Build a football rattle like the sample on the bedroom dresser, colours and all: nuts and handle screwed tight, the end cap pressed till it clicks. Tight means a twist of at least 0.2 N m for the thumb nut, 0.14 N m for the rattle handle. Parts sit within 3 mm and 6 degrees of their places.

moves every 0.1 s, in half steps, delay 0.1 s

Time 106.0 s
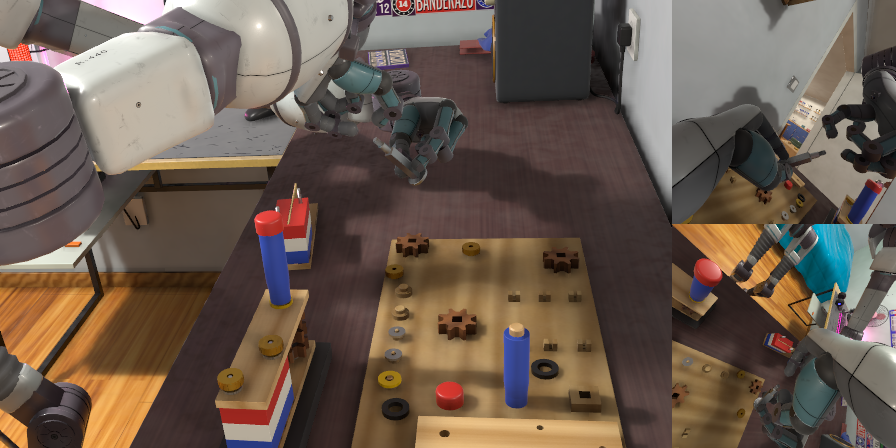C527 R502598495550581530418534545013t524535633i526582635m508554593e436556382 L514617504463529412418534546000t521455652i524428654m509445579e423614629

hold
R505512505504506497500
R512524510507514495500 L500500500
R516534513507518493500
R516532513507518491500
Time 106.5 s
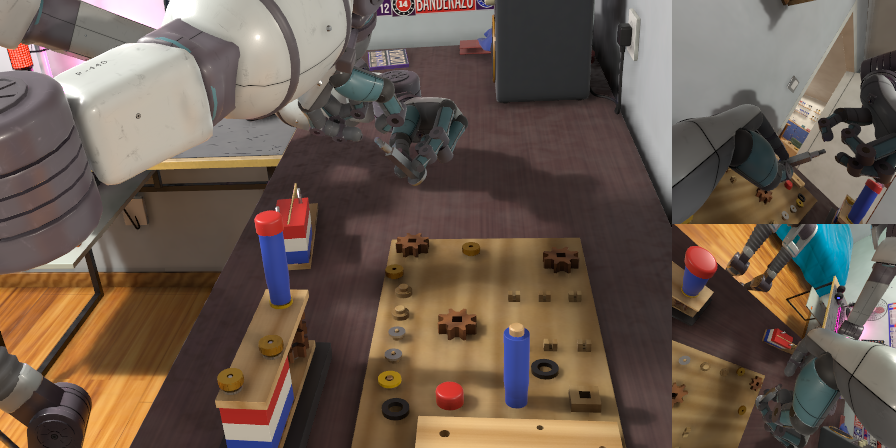C527 R504601497553580529421534551013t524535633i526582635m508554593e435557381 L514618504463529412418534546000t522455653i524428654m509445578e423614629

R514532512507516491500
R512526510507514491500
R507516507505508495500
hold
R502500500
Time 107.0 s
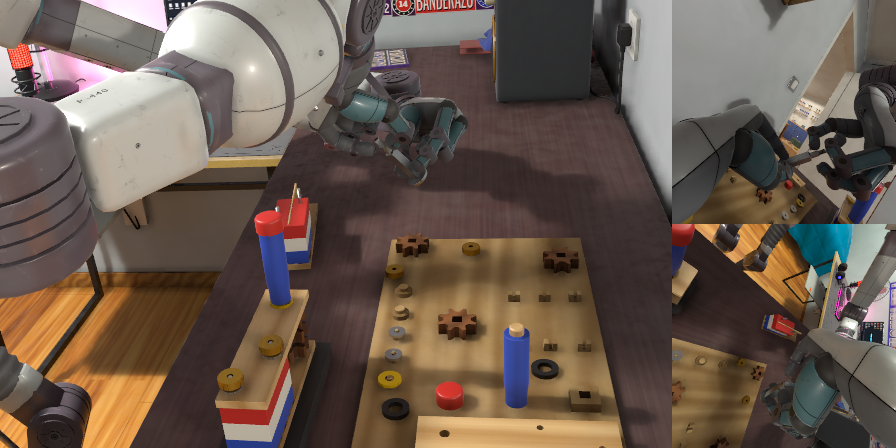C527 R507607499561575526429536561013t524535633i526582635m508554593e434562380 L514618504463529412418534546000t522455653i524428654m509445578e423614629

hold
hold
R504504501
R511510502
R513514504502500502500
R513514504
